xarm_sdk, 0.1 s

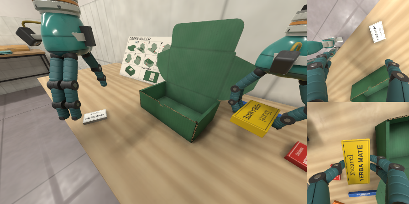R 378 -234 124, 0 1 -100, 82 57 1, 52, tips 0 -36 145, 12 33 147, -12 33 147. L 417 154 153, -1 0 -100, 100 -1 -1, 126, tips 0 75 145, 12 -74 147, -12 -74 147. Base. Head 0 33. Camera 197 0 271, 84 0 -55, 0 -100 0
right.set_servo_cartesian([378.5, -233.9, 124.5, 179.7, -0.3, 124.7])
right.set_gripper_position(350)
right.move_thumb(0.0, -36.2, 145.4)
right.move_index(11.5, 32.7, 146.7)
right.move_middle(-11.5, 32.9, 146.7)
left.set_servo_cartesian([417.5, 153.6, 152.9, -179.3, -0.2, 89.2])
left.set_gripper_position(850)
left.move_thumb(0.0, 75.2, 145.2)
left.move_index(11.5, -73.6, 147.0)
left.move_middle(-11.5, -73.6, 147.0)
base.move(0.0, 0.0, 0.0)
head.move(0.0, 33.0)

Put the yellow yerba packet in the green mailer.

right.set_servo_cartesian([411.5, -191.9, 126.5, 179.7, -0.3, 127.2])
right.set_gripper_position(250)
right.move_thumb(0.0, -18.9, 141.6)
right.move_index(11.5, 18.4, 143.9)
right.move_middle(-11.5, 18.6, 143.8)
left.set_servo_cartesian([417.1, 153.6, 152.4, -179.2, -0.1, 89.2])
left.set_gripper_position(849)
left.move_thumb(0.0, 75.0, 145.2)
left.move_index(11.5, -74.0, 146.9)
left.move_middle(-11.5, -73.9, 146.8)
base.move(-0.1, -0.1, 0.0)
